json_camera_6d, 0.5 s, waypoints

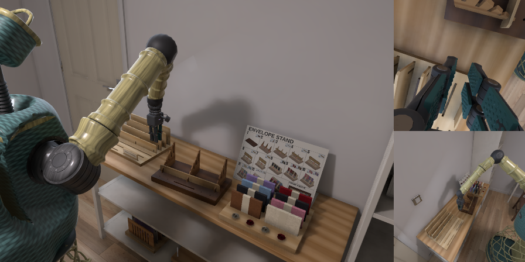R -228 37 1651, -3 90 44, -55 36 -76, 19. Base. Camera 1744, 3 -89 -45
{"arm": {"position": [-0.228, 0.037, 1.651], "rotation": [0.838, 0.268, -0.476, -0.545, 0.355, -0.760], "gripper": 0.019}, "base": [0.000, 0.000, 0.000]}

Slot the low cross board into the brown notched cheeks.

{"arm": {"position": [-0.358, -0.006, 1.795], "rotation": [0.812, 0.287, -0.508, -0.583, 0.352, -0.733], "gripper": 0.023}, "base": [0.000, 0.000, 0.000]}
